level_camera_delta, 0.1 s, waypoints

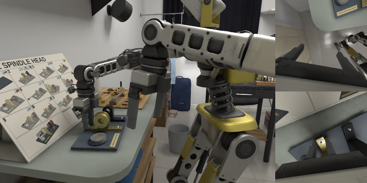R -205 334 746, -1 100 0, 33 0 94, 28. L 17 198 479, -15 99 -2, 58 10 81, 110. Base. Camera 1229, -1 26 97, 100 2 0

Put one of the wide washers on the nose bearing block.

R500502501500500500501 L500500500500501500500 B500500500
